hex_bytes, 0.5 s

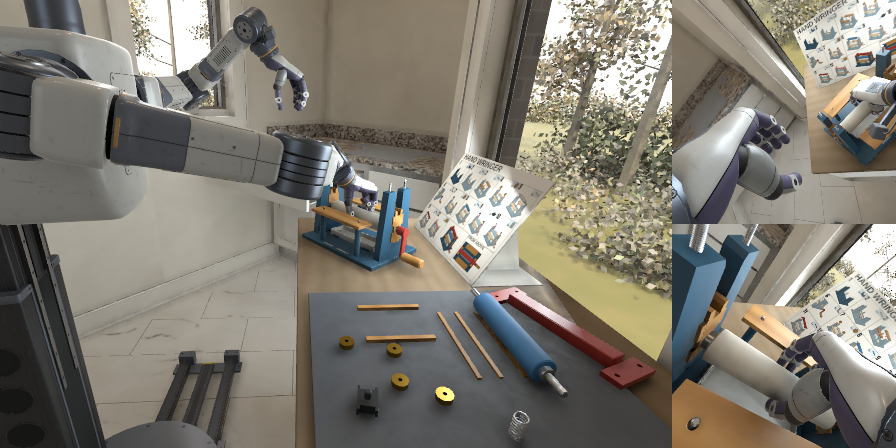R 84 326 972, 14 98 12, 72 -18 67, 42, tips 15 16 125, 24 74 125, 6 73 125, -10 41 66, -22 39 60. L -131 39 1071, 0 100 0, -88 0 -47, 42, tips 15 -18 125, 21 -75 125, 4 -76 125, -12 -76 122, -27 -78 109. Base. Camera 1258, 2 35 94, 100 -4 0

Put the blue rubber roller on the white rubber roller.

7F27FC803800800800C1B81A9727977E673A7D88017527CB8017FF7C581080A7C78008008008008008008F1800800800800800800800800800800800800800800800800800800
